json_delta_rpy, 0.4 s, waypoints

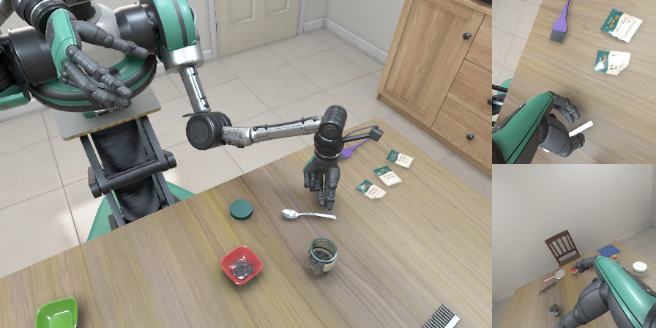R 455 15 449, 44 73 -51, 85 -53 -2, 96, tips 15 -12 123, 23 106 124, 6 106 125, -10 40 66, -21 38 60. L 576 376 35, 58 -31 -75, 67 -34 66, 26, tips 15 -27 124, 23 -68 125, 7 -68 125, -10 -40 66, -22 -39 60. Camera 948 -73 737, -60 35 -72, 50 86 0

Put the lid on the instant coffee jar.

{"right": {"position": {"x": 4.4, "y": 0.4, "z": -5.8}, "grip": 0.96, "thumb": {"thumb_x": 0.0, "thumb_y": 5.0, "thumb_z": 1.0}, "index": {"index_x": 0.0, "index_y": -8.0, "index_z": 1.0}, "middle": {"middle_x": 0.0, "middle_y": -5.0, "middle_z": 0.0}, "ring": {"ring_x": -0.1, "ring_y": 0.1, "ring_z": 0.4}, "little": {"little_x": 0.0, "little_y": 1.0, "little_z": -0.9}}, "left": {"position": {"x": -15.0, "y": -7.7, "z": 29.0}, "rotation": {"roll": 3.7, "pitch": 2.7, "yaw": -14.6}, "grip": 0.59, "thumb": {"thumb_x": 0.0, "thumb_y": 17.9, "thumb_z": 0.0}, "index": {"index_x": 0.3, "index_y": -17.3, "index_z": 0.0}, "middle": {"middle_x": 0.0, "middle_y": -17.2, "middle_z": 0.0}, "ring": {"ring_x": 0.0, "ring_y": -0.1, "ring_z": 0.1}, "little": {"little_x": 0.2, "little_y": 0.0, "little_z": 0.0}}}
